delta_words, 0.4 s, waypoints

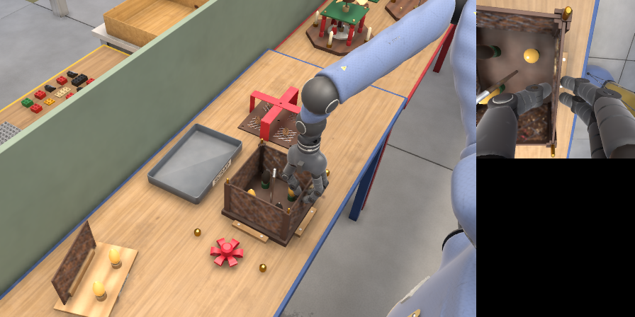R 213 1028 864, 5 100 -4, 85 -6 -52, 13, tips 0 -19 177, 15 17 179, -15 17 178. Base. Camera 1161, 2 72 70, 100 -2 0

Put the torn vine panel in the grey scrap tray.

R right 0 close 13t500507500i500492500m500492500 B500500500
